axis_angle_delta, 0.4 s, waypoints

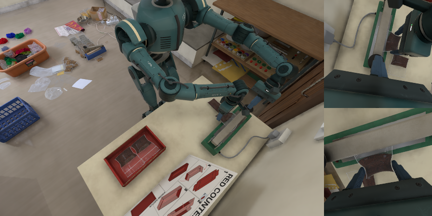R 564 -18 80, 10 0 -99, -4 -100 0, 76. L 630 70 154, 1 -48 -88, -100 -1 0, 0. Base. Camera 597 -526 779, -35 35 -87, 67 74 3

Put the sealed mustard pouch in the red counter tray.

right position: 0.2 0.0 -0.2; rotation: -0.21 0.79 -0.58 0.9; gripper: 7.0
left position: 0.1 -0.2 0.5; rotation: 0.76 0.65 0.09 1.2; gripper: 0.0
base: 0.0 0.0 0.0
